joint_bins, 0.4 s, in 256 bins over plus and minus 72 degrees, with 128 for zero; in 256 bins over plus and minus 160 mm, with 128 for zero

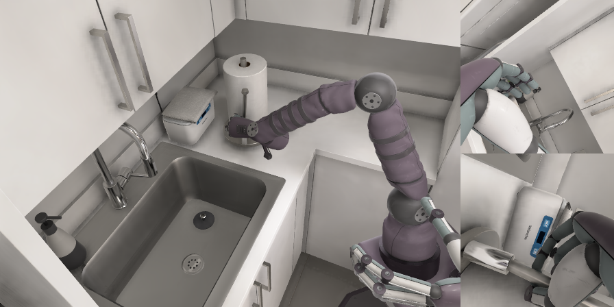R joints 1 9 -42 109 48 -34 -121, 379 -754 104, -26 -90 -36, 96 -28 0, 0, tips 17 37 120, 19 47 121, 7 39 63, -10 37 56, -23 37 50. L joints -31 -33 9 118 2 23 84, 384 46 514, 21 -98 0, -96 -21 16, 114, tips 15 24 137, 21 -109 141, 4 -109 141, -13 -110 136, -28 -111 118. Torso joints 438. Camera 663 266 975, -16 -70 -70, -95 31 -9

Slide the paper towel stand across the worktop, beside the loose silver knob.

122 117 131 141 128 118 122 1 128 127 128 128 129 128 128 126 133 128 126 133 129 126 132 128 128 128 128 128 128 128 255 128 128 128 128 128 128 128 128 128 128 128 128 128 128 128 128
